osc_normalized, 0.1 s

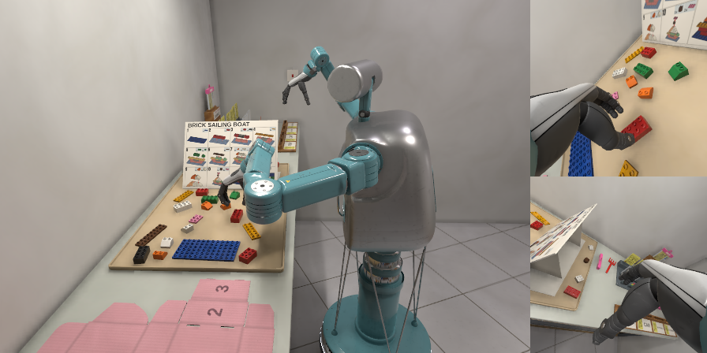R 434 -351 324, 0 0 -100, 99 -14 0, 96, tips 15 -12 123, 21 106 124, 4 106 125. L 515 200 75, 1 0 -100, -98 -19 -1, 44, tips 15 -17 124, 21 -76 125, 4 -76 125. Base. Camera 40 1137 617, 33 -86 -40, -94 -34 -5

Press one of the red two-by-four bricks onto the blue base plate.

[0.000, 0.000, 0.000, 0.000, 0.000, 0.000, -1.00, 0.000, 0.000, 0.000, 0.000, 0.000, 0.000, 0.000, 0.000, 0.000, 0.000, -0.001, -0.033, 0.000, 0.000, 0.000, 0.09, 0.000, 0.000, 0.000, 0.000, 0.000, 0.000, 0.000, 0.000, 0.000, 0.000, 0.000, 0.000]
